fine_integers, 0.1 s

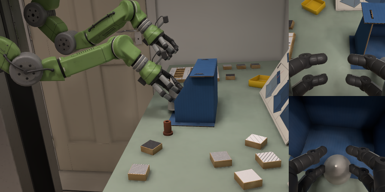R 556 -12 71, 72 6 -69, 9 -100 0, 30, tips 18 -23 147, 18 23 146, -18 27 147, -18 -27 147. L 533 175 168, 67 -4 -74, -6 -100 0, 29, tips 18 23 131, 18 -22 130, -18 -22 131, -18 22 131. Base. Camera 673 -981 397, -22 92 -32, 97 20 -9
55602,-1155,7109,-28568,-1282,-12157,3019,1849,-2333,14675,1842,2286,14643,-1842,2746,14725,-1842,-2731,14721,53271,17544,16796,29101,-878,11263,2886,1836,2283,13063,1842,-2202,13038,-1842,-2200,13054,-1842,2223,13051,0,0,0

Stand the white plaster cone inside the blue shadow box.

58810,-824,6676,-28176,-1082,-13024,3085,1848,-2353,14646,1842,2315,14651,-1842,-1194,12978,-1842,1214,12974,53330,17566,16759,29100,-882,11265,2892,1837,2279,13064,1842,-2226,13050,-1842,-2152,13001,-1842,2249,13063,-1,-10,-1
